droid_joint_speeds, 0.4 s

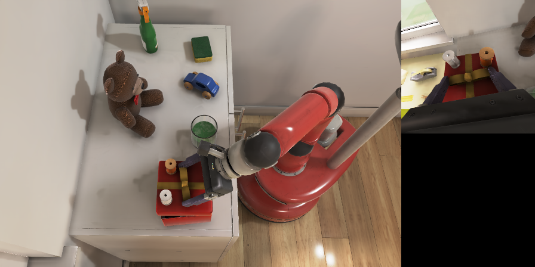R joints -21 3 -22 69 154 -68 39, 568 -90 1002, 62 -43 -66, -60 -80 -5, 90. Torso joints 190. Camera 718 105 1770, -32 -31 -89, -71 70 1

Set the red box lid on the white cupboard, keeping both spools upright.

[0.25, 0.17, -0.11, -0.19, 0.33, 0.10, -0.32, 0.27, 0.000]
